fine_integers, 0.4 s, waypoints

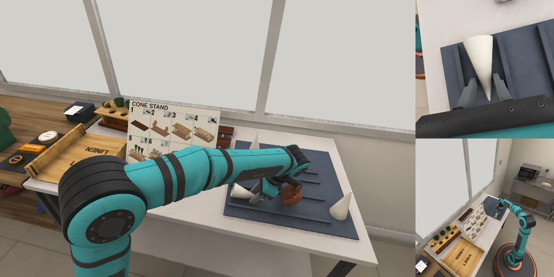R 533 -367 24, -1 42 -91, 100 3 0, 36. Camera -16 -319 700, 77 18 -61, 24 -97 1
53280,-36724,2359,-19428,-20106,-4337,3570

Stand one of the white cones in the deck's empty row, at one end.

53341,-36244,3706,-19946,-20639,-3536,3570
